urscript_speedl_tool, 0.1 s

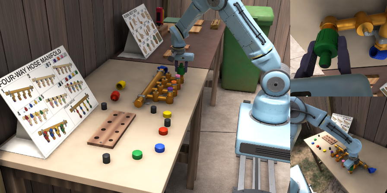R 164 590 1538, 1 100 1, -97 0 25, 36. Camera 662, 0 44 90, 100 0 0

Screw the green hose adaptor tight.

speedl(in_tool([-0.043, -0.005, 0.001, 0.02, 0.00, 2.18]), a=5)
rq_move(161)
